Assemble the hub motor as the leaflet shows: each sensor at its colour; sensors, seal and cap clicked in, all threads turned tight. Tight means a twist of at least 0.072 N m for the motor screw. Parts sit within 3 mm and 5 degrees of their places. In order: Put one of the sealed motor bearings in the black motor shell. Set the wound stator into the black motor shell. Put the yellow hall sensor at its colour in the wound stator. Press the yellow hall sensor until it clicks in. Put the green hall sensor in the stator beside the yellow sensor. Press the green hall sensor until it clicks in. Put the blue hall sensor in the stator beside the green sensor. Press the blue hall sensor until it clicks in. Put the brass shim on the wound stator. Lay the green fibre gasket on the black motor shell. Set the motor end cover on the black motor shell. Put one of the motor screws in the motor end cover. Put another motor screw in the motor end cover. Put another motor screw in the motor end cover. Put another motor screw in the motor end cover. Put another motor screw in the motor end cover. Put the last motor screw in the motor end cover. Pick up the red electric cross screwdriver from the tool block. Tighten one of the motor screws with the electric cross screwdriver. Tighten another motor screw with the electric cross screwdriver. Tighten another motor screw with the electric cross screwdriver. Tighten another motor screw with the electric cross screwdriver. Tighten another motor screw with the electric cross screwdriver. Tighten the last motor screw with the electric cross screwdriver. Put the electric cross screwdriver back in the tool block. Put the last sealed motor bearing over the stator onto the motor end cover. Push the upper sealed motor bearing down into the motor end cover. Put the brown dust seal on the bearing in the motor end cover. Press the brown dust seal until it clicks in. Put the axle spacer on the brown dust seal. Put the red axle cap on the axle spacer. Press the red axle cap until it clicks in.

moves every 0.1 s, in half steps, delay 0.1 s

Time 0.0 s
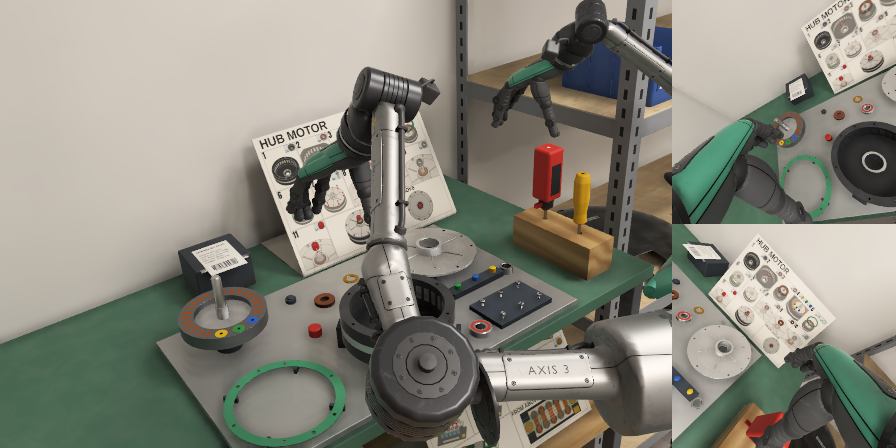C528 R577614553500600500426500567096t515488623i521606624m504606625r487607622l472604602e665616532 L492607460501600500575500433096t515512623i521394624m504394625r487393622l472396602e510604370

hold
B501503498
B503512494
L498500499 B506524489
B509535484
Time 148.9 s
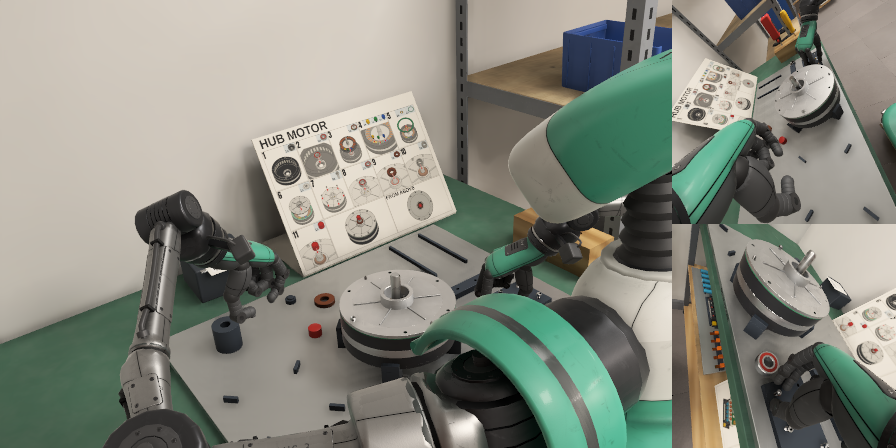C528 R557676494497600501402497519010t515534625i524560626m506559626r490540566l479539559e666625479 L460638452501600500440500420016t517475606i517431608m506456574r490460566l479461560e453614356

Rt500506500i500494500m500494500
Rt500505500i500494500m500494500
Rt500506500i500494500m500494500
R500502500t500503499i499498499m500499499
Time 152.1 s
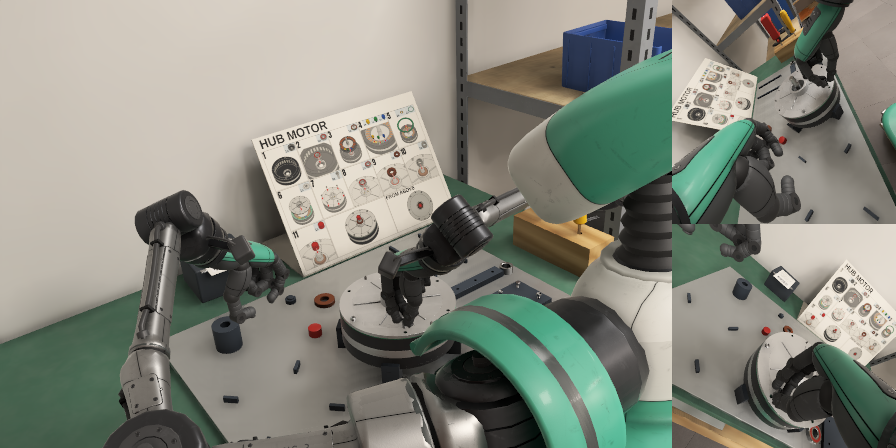C528 R512651460498600503445496583000t515539625i524555625m506553625r491541563l478540556e591615495 L460638452501600500440500420016t517475606i517431608m506456574r490460566l479461560e453614356

hold
R501502498e500492500
R501504498e502486501
R501504498e502484501
R501504498e500486500
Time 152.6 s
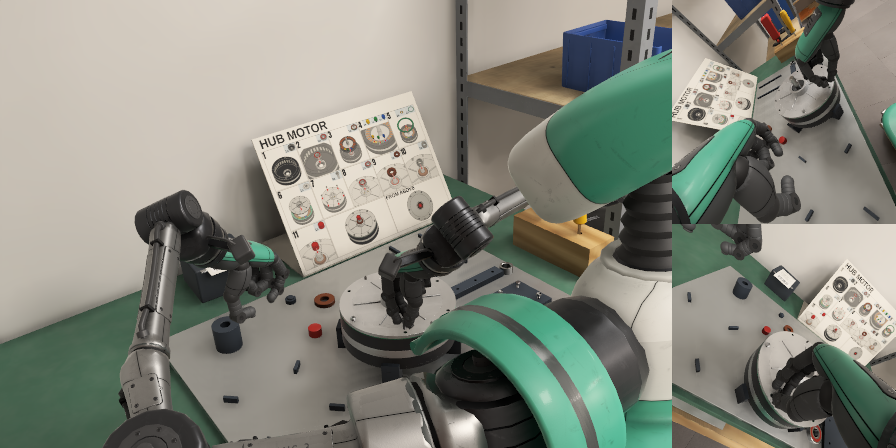C528 R512652460498600503445497583000t515539625i524555625m506553625r491541563l478540556e591612495 L460638452501600500440500420016t517475606i517431608m506456574r490460566l479461560e453614356

R501504498e500490500
R501504498
R501506498
R500506500
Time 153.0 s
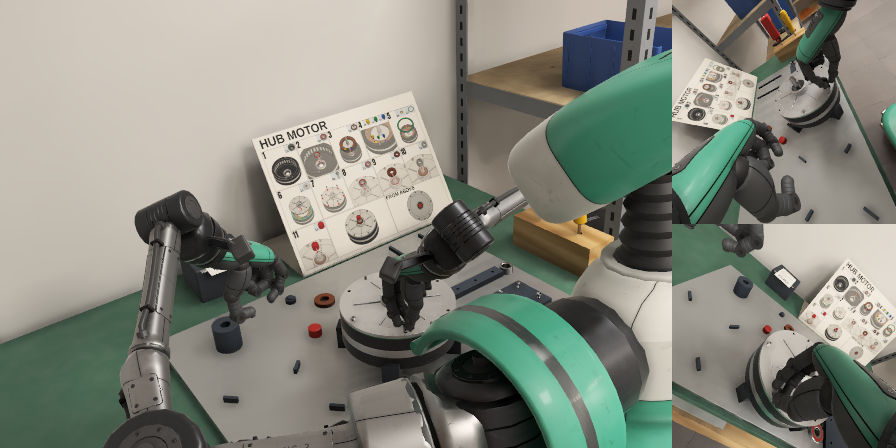C528 R512653460498600503445496583000t515539625i524555625m506553625r491541563l478540556e591611495 L460638452501600500440500420016t517475606i517431608m506456574r490460566l479461560e453614356

hold
hold
hold
R500502500
R500506500
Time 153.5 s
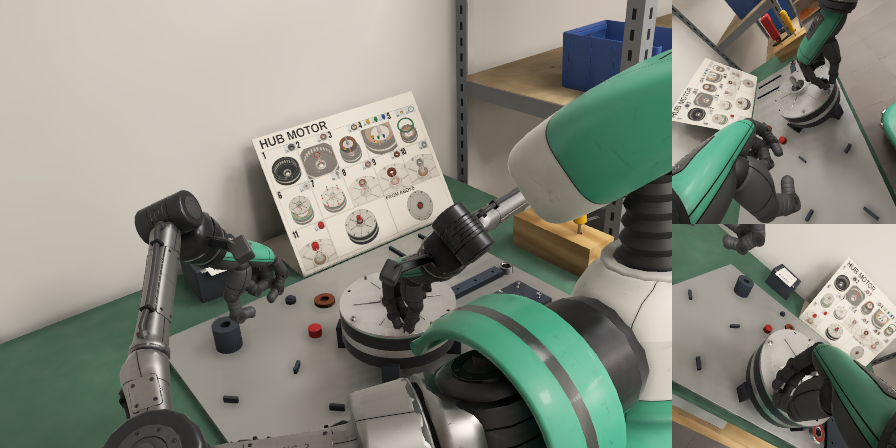C528 R512654460498600503445497583000t515539625i524555625m506553625r491541563l478540556e591612495 L460638452501600500440500420016t517475606i517431608m506456574r490460566l479461560e453614356

R500506500
R501506498
hold
R500502500
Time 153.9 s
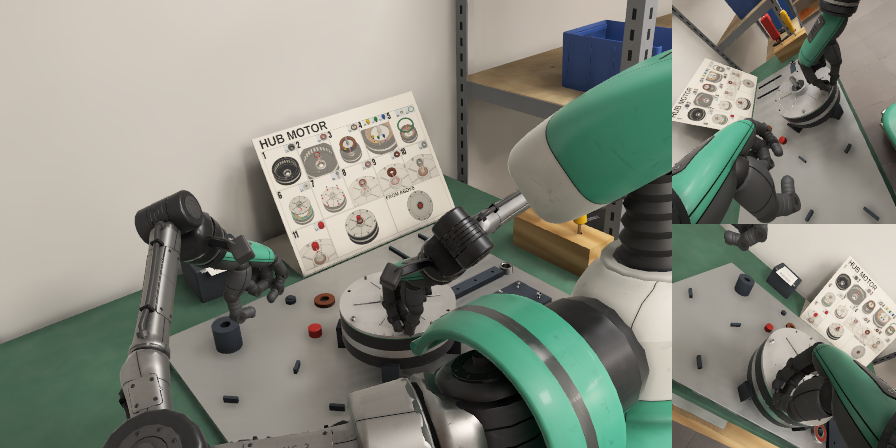C528 R512655459498600503445497583000t515539625i524555625m506553625r491541563l478540556e591612495 L460638452501600500440500420016t517475606i517431608m506456574r490460566l479461560e453614356

R500500500501500498500
hold
R500500500
hold
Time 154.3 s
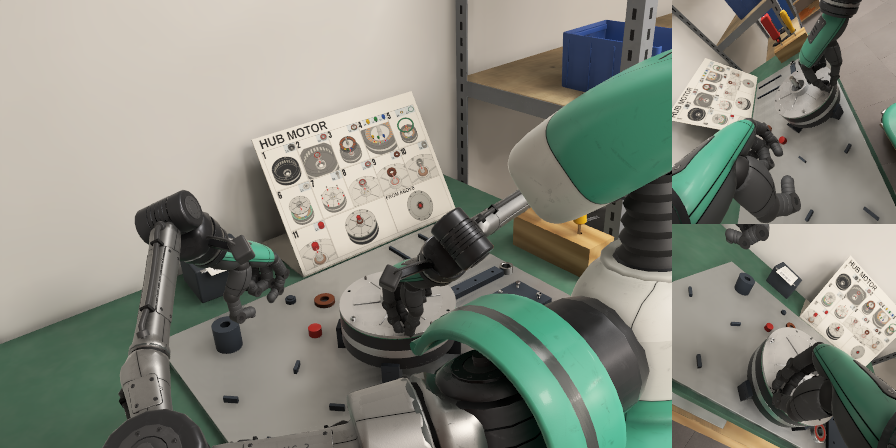C528 R512655460499600503445497583000t515539625i524555625m506553625r491541563l478540556e591612495 L460638452501600500440500420016t517475606i517431608m506456574r490460566l479461560e453614356

Rt500502499
R500498500t500501500i500499500m501500500
R500496500t500499500i500501500m500501500
Rt500498500i500502500m500502500
